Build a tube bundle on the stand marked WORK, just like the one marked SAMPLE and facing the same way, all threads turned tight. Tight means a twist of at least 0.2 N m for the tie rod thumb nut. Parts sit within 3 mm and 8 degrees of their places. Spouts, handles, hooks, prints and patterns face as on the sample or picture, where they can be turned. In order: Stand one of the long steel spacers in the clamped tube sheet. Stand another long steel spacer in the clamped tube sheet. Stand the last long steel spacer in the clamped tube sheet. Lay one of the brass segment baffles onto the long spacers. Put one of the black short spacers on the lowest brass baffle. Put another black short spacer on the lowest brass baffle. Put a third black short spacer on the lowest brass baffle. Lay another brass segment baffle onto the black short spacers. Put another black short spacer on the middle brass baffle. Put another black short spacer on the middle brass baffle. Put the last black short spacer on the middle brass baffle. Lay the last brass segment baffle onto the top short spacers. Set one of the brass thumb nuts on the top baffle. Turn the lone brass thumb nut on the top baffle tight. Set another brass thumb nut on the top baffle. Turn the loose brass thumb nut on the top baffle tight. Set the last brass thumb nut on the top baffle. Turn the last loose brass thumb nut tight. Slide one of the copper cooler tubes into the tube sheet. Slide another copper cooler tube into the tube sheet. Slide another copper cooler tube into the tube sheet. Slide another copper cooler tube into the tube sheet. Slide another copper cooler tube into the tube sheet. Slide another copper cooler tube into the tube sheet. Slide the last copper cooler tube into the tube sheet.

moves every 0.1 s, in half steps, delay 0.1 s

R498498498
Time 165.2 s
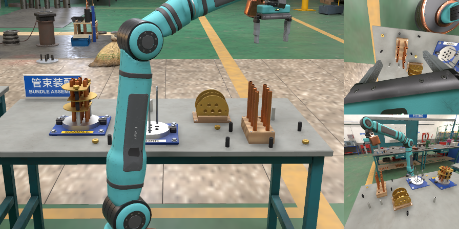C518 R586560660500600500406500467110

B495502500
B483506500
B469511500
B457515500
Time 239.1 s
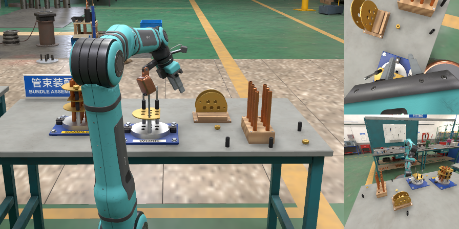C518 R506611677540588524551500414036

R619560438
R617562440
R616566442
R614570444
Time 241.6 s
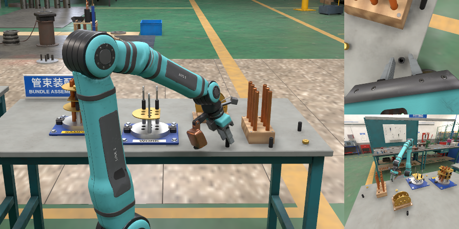C518 R551654655541588524551500414036

hold
hold
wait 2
R492482499
R484462499
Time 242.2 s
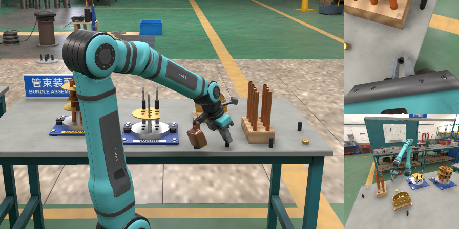C518 R551654655541588524551500414015

R461434501
R438416505
R417404509
R404402515
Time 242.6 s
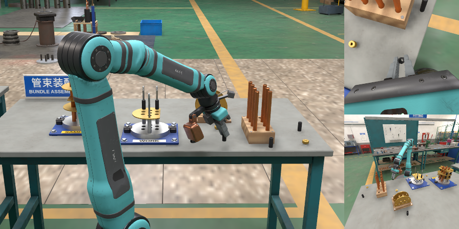C518 R548648655541588523551500414015

R399402520
R394408523
R391410529
R389414530
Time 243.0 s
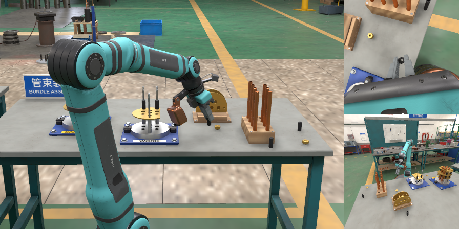C518 R531631658541588523550500414015

R386416532
R386420532
R384422532
R382424531
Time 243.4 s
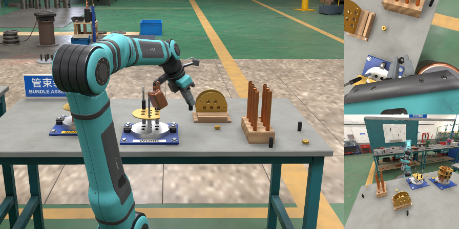C518 R513618664541588523550499414015

R379430531
R377434530
R375442528500500502500
R378454522
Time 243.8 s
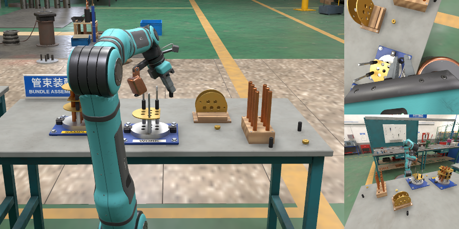C518 R494606669541588523550500414015

R400476514
R428498507
R459508503
hold
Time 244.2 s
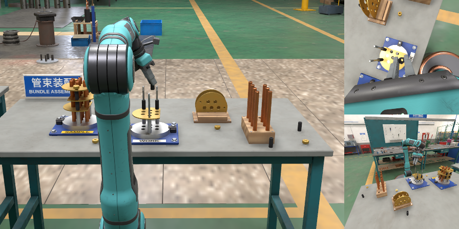C518 R477601672541588523550500413015

hold
hold
hold
R500504498
R500510498
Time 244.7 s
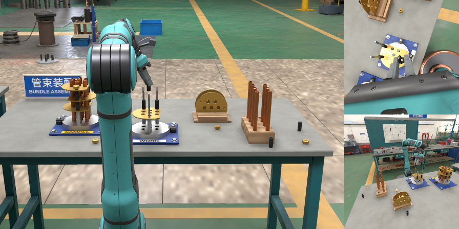C518 R475602672540588523550500414015

R500518498
R500526498
R500538498
R500550498
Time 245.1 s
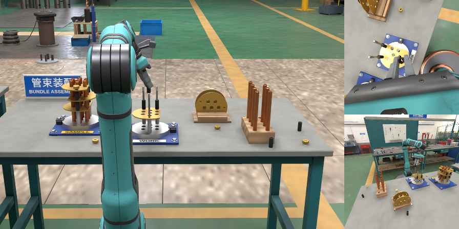C518 R475605672540588523550500414015

R500572498
R499594496
R501600496
R500594498
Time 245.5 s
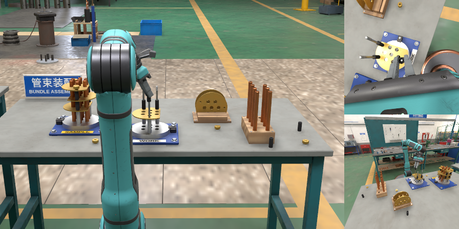C518 R475616672541588523550500413015

R500572498
R500548498
R500526498
hold
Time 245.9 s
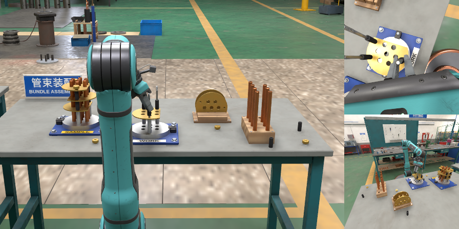C518 R475629672541588523550500414015

hold
hold
R500498498
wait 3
R500498498500500500511
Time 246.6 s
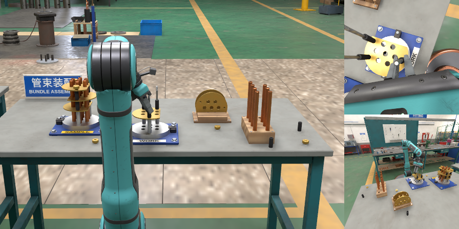C518 R475630672541588523550500414015

hold
hold
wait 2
R500482498
R500462498
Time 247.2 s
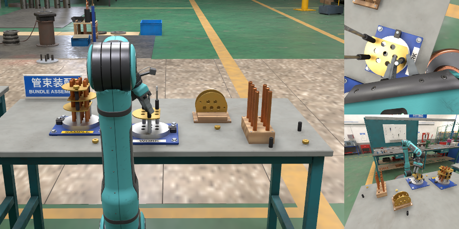C518 R475630672541588523550500414026

R500428498
R500398498
R502376500
R505368505502500500497
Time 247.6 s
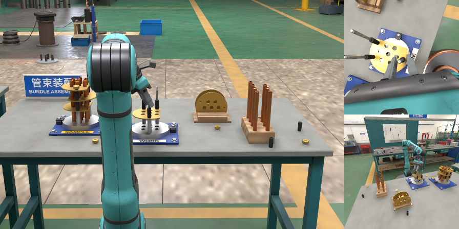C518 R475621672541588523550500414026

R526382523499502504500
R553406546499506508500
R577448569495510515500
R593484582494514523500
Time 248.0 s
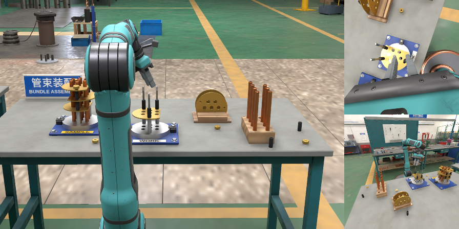C518 R477604674539589523550500413023

R600514589492518531500
R604530590491522537500
R602538590489524539500
R600540589489524541500
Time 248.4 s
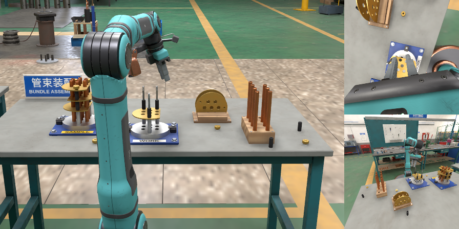C518 R493602689526595516541504409023

R600542589489524541500
R600542589489524541500
R598540587489524541500
R598540587490524543500
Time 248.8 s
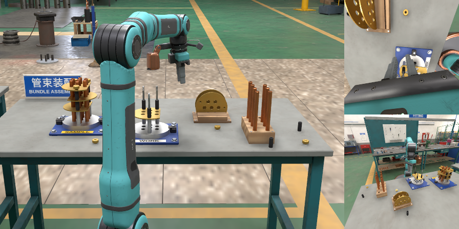C518 R508609703505600507528505404023

R598538589490524543500
R598536589490524543500
R598536589489522541500
R598534589489522539500
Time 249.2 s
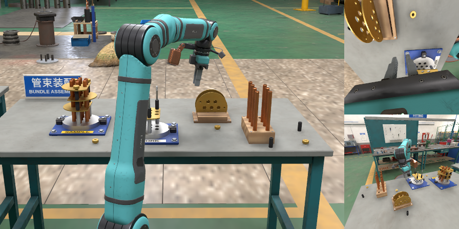C518 R522614716485599502515505401023

R598534589490518533500
R596532587493514527500
R580532572497510518500
R557530553
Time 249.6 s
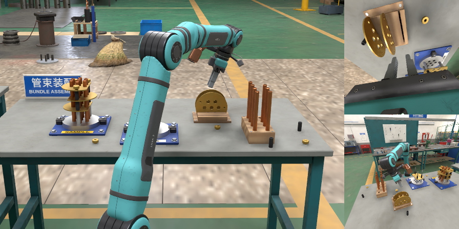C518 R540621732463593499503500400023

R533522530
hold
hold
R500500500500500500500
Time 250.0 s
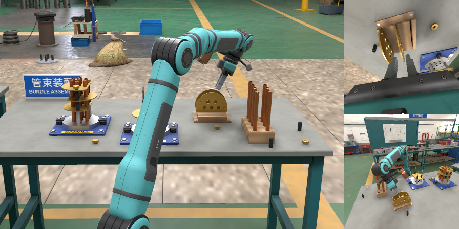C518 R547625739459591499500499400023

hold
hold
hold
hold
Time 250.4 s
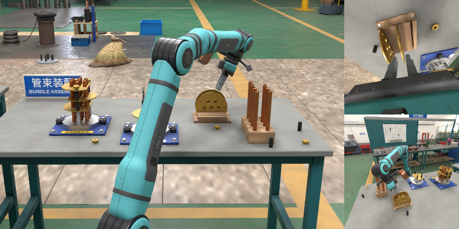C518 R548626739459591499500499400023

R498496498
R496494497
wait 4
R492512497
R487528496
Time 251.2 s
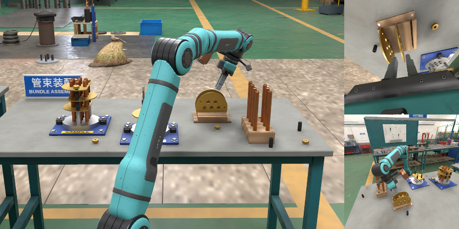C518 R547625739459591499500499400023

R478544496
R476550496
R478542496
R484530497
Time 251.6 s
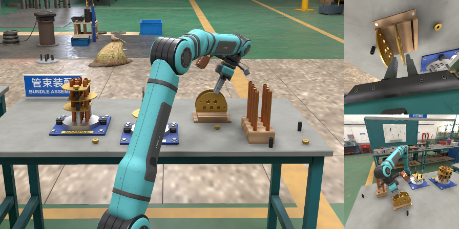C518 R545631739459591499500499400023

R491516496
hold
hold
R498498498500500500477
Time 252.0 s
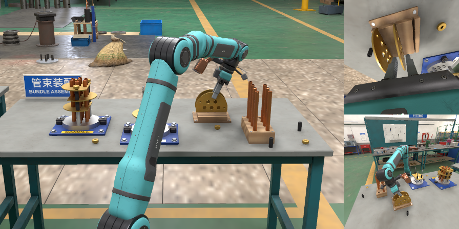C518 R543636739459591499500499400023

R498496498
hold
hold
hold
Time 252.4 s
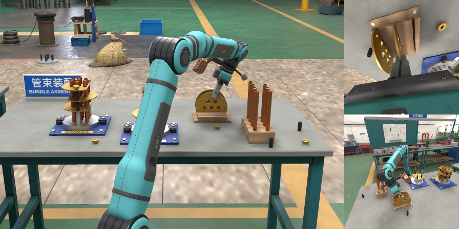C518 R543636739459591499500499400004

hold
R498476498
R498450498
R497412495500502500500
R492382490499504504500
R478374478496514511500
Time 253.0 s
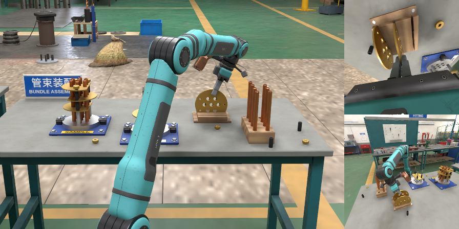C518 R543632739459591499500499400004

R465382467492524519500
R457406460487534524500
R455426457485538526500
R457444458483538527500
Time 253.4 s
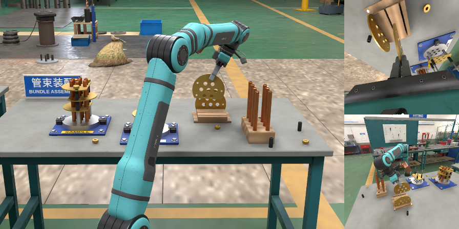C518 R538612735452588501489495401004

R457454458482538529500
R459460458482536531500
R459464458480536531500
R459468456480536531500
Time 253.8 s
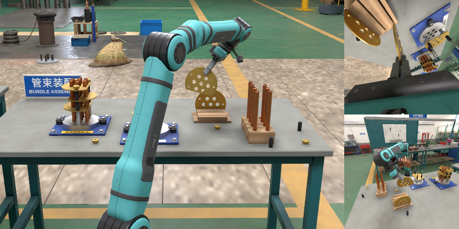C518 R531605729439579504470482406004

R457470456478536531500
R456472453478534531500
R458474454476534530500
R458476452476532530500
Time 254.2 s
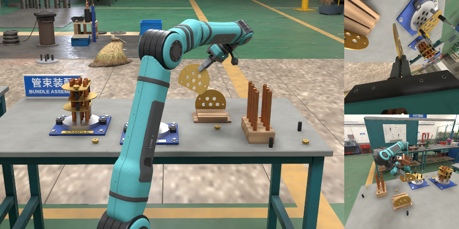C518 R525601722428569509457466416004

R458478452476532532500
R458480452476530532500
R458484452473530534500
R458486452473528534500
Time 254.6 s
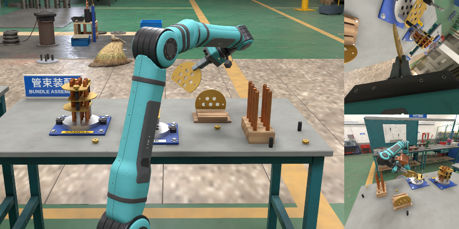C518 R518598715419558514450448431004

R458488452473528534500
R458490452473526534500
R458492454473526536500
R458494454473524536500
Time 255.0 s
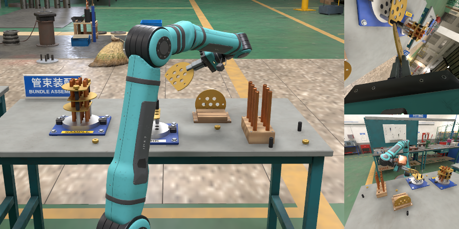C518 R512596708413545520452430448004

R458496454471524537500
R458498454471522537500
R458502454471522537500
R457504456473520538500
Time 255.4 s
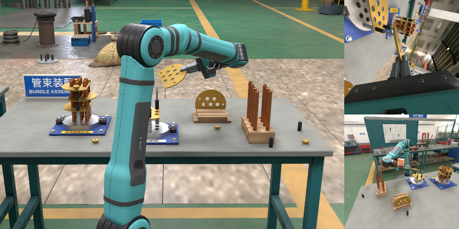C518 R505596701408530526462414466004

R457506456473518538500
R455508455473518538500
R454514453472516540500
R445526447473516538500
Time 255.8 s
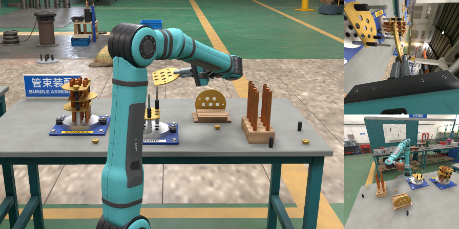C518 R498598695407516533478404483004

R439538446475514536500
R444546453483510527500
R457548466489506516500
R473534479
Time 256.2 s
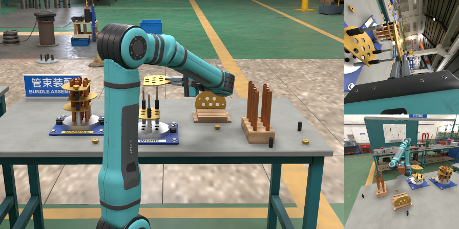C518 R489603687408503540496400498004

hold
hold
hold
hold
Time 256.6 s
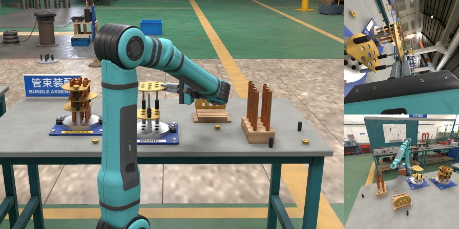C518 R486608685409501540499400501004

R498496498502500502500
R498500498501500504500
R498506500
R498510500
R498512498
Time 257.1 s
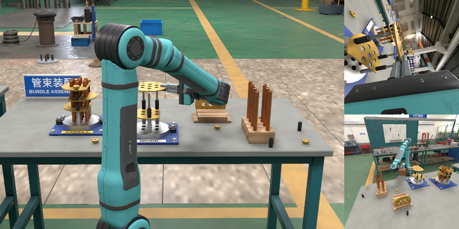C518 R486609685409500540500400500004

R496512497
R496510497
R498510498
hold
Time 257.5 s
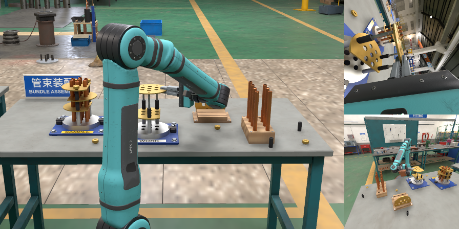C518 R486611685409500540500400500004

hold
hold
hold
R498514498
R497532495
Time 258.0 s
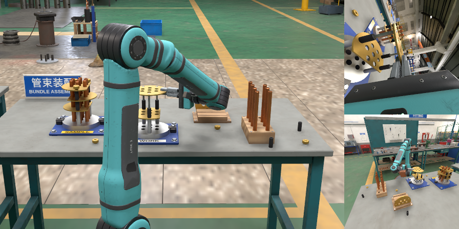C518 R486612685409500540500400500004

R498554498
R498564498
R498558498
R498542498
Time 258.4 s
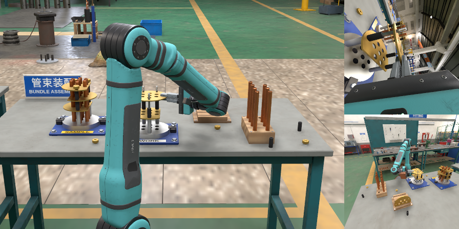C518 R486618685409500541500400500004

R499522496
hold
R498502498
hold
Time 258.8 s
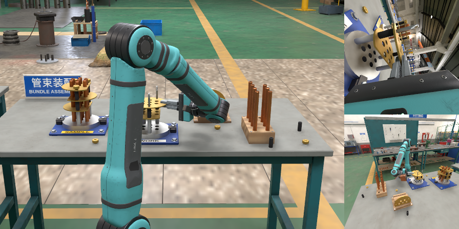C518 R486625685409500540500400500004

hold
hold
R498498498500500500514
hold
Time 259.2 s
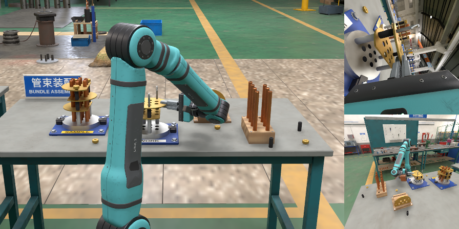C518 R486626685409500540500400500004

hold
hold
R509498494
R529498485
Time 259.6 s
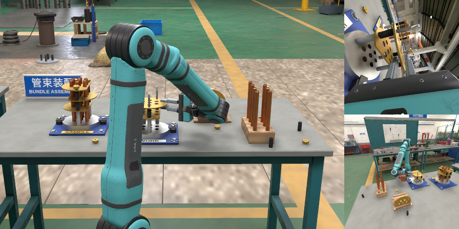C518 R486626685409500540500400500018

R557492478498500498500
R589484471
R597466491491502494518
R588446530481504492500
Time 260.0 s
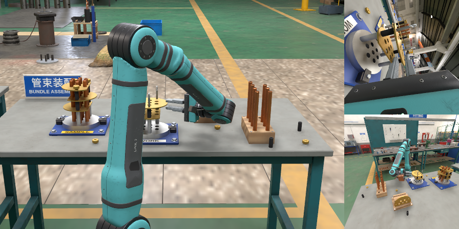C518 R493625682409501540500400501018

R563436568472508487500
R540438593464510483500
R524448600459512480500
R518458603457512480500
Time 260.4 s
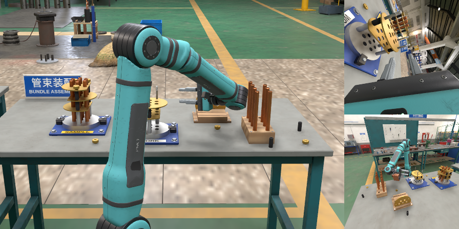C518 R504618688410509542495401511036

R516468603455514480500
R518474603455514480500
R520482603455514480500
R522488604455514478500
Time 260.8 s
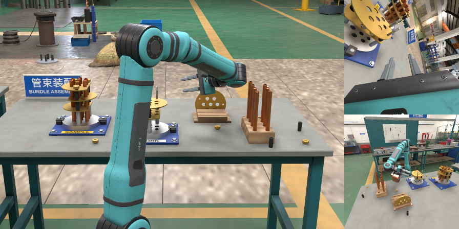C518 R508612704414529543486407535036

R524494602455514478500
R526498602455514478500
R528504601455514480500
R531508599455512480500
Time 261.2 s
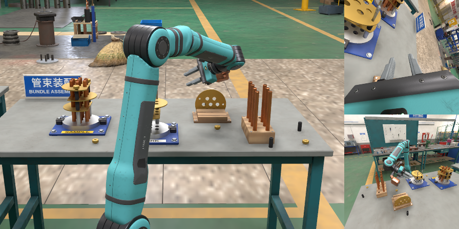C518 R512611723423551538479424561036

R535514598457512480500
R538520594457512478500
R540524593455512478500
R543528589455512478500
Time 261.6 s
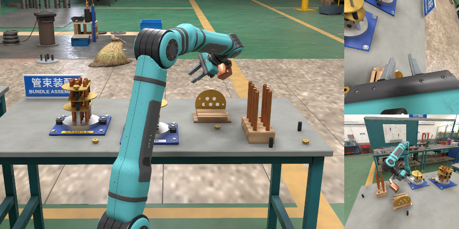C518 R518613739432568527476444579036

R545534588455512480500
R546540584455514480500
R550548580455514480500
R552558581455512480500
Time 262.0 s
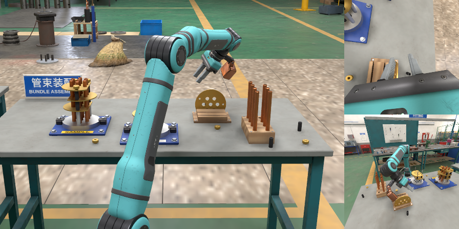C518 R525618753442580513477468592036

R553574577459510480500
R553594569466508484500
R541598552476506487500
R527588531485504493500
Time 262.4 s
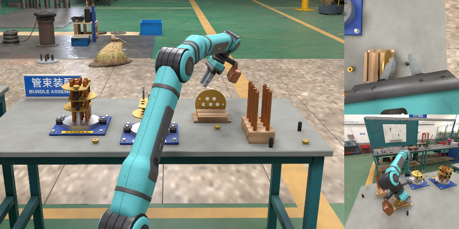C518 R534630766451587497480493598036

R514564513
R504536503
hold
hold
